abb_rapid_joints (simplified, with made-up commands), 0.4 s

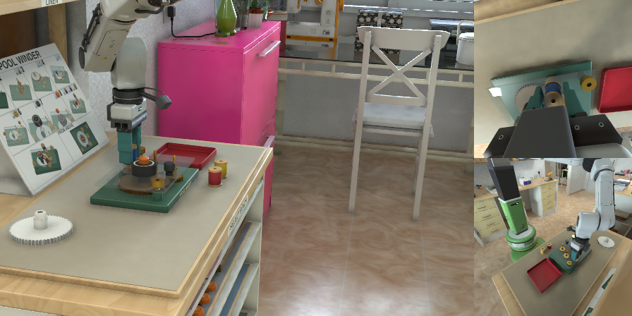R joints -34 87 124 84 -90 -55 -51, 800 -51 79, 0 0 -100, 0 -100 0, 41. Torso joints 511. Base. Camera 281 1294 554, 19 -93 -32, -98 -21 3
MoveAbsJ [-33.7,86.8,124.5,84.4,-90.3,-55.3,-51.4], v10, fine, tool0;
g_MoveTo 40.7;
Set_torso [511.1];
Set_base [0.0,0.0,0.0];

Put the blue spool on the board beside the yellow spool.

MoveAbsJ [-33.6,86.9,124.5,84.4,-90.2,-55.4,-51.5], v10, fine, tool0;
g_MoveTo 0.7;
Set_base [0.2,0.0,0.0];
